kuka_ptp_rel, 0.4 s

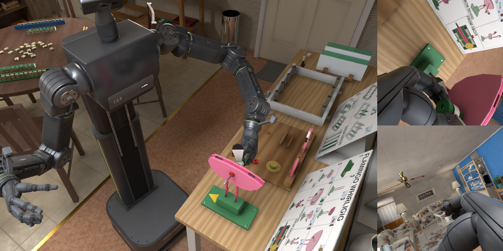R joints -15 15 66 131 -86 67 -155, 345 -409 385, 67 70 -24, 73 -58 35, 81, tips 13 -10 103, 18 89 104, 3 90 105, -11 90 102, -24 88 86. L joints 43 57 -58 99 102 -40 112, 536 140 218, 22 -97 0, -26 -6 96, 17, tips 13 -23 104, 20 -52 105, 5 -54 105, -8 -34 52, -17 -33 47. Torso joints 825. Base. Camera 868 -386 981, -54 47 -70, 69 73 -4

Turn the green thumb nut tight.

R: PTP_REL {A1 -0.02, A2 -0.02, A3 0.06, A4 0.04, A5 0.04, A6 0.02, A7 0.01}
L: PTP_REL {A1 -5.12, A2 1.94, A3 0.40, A4 4.90, A5 -10.96, A6 15.15, A7 -7.59}
L: GRIP(2.5)
L: SET_thumb({thumb_x -0.4, thumb_y 2.3, thumb_z 1.8})
L: SET_middle({middle_x 0.2, middle_y -1.0, middle_z 0.9})
L: SET_ring({ring_x 0.1, ring_y 0.1, ring_z -2.2})
L: SET_little({little_x -0.4, little_y 0.0, little_z -2.1})
